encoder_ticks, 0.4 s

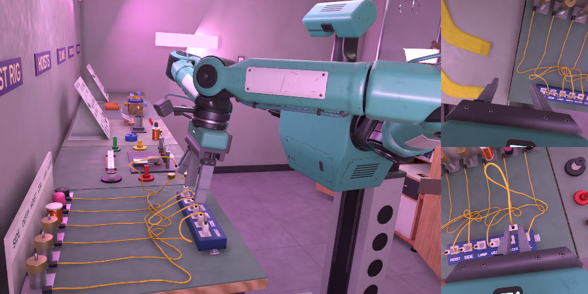R joints 107 37 -107 133 -112 82 -73, 490 -125 123, 47 -5 -88, -14 -99 -2, 16. L joints 119 50 -110 106 -78 82 -133, 584 259 219, 15 -2 -99, -11 -99 1, 70. Torso joints 593. Base. Camera 811 878 480, -39 -88 -26, -92 39 6
3266,2468,832,3559,769,2983,1217,16,3407,2621,802,3259,1163,2981,534,70,593,0,0,2048

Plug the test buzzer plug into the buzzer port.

3223,2342,746,3631,528,3105,1425,0,3409,2620,803,3258,1164,2983,533,70,591,0,0,2048
